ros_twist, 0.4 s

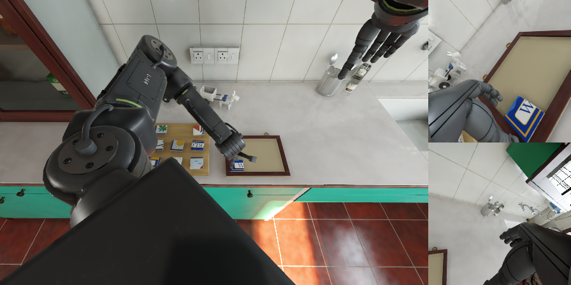R 530 92 467, 0 0 -100, 100 0 0, 81, tips 13 -10 103, 18 89 104, 3 90 105, -11 90 102, -24 88 86. L 396 245 56, -14 -7 -99, -86 -49 16, 59, tips 13 -3 105, 20 -75 105, 5 -75 105, -8 -35 54, -18 -33 50. Base. Head 46 55. Camera 105 53 658, 40 41 -82, 72 -70 0

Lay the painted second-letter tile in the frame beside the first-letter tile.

right_twist: {linear: {x: -0.001, y: 0.001, z: 0.000}, angular: {x: 0.00, y: 0.00, z: 0.00}}
right_gripper: {position: 0.081}
right_thumb: {thumb_x: 0.000, thumb_y: 0.000, thumb_z: 0.000}
right_index: {index_x: 0.000, index_y: 0.000, index_z: 0.000}
right_middle: {middle_x: 0.000, middle_y: 0.000, middle_z: 0.000}
right_ring: {ring_x: 0.000, ring_y: 0.000, ring_z: 0.000}
right_little: {little_x: 0.000, little_y: 0.000, little_z: 0.000}
left_twist: {linear: {x: -0.021, y: 0.074, z: 0.013}, angular: {x: -0.02, y: 0.13, z: -1.29}}
left_gripper: {position: 0.059}
left_thumb: {thumb_x: 0.000, thumb_y: 0.000, thumb_z: 0.000}
left_index: {index_x: 0.000, index_y: 0.000, index_z: 0.000}
left_middle: {middle_x: 0.000, middle_y: 0.000, middle_z: 0.000}
left_ring: {ring_x: 0.000, ring_y: 0.003, ring_z: 0.002}
left_little: {little_x: 0.000, little_y: 0.000, little_z: 0.000}
cmd_vel: {linear: {x: 0.000, y: 0.000}, angular: {z: 0.000}}
head: {pan: 0.00, tilt: 0.00}
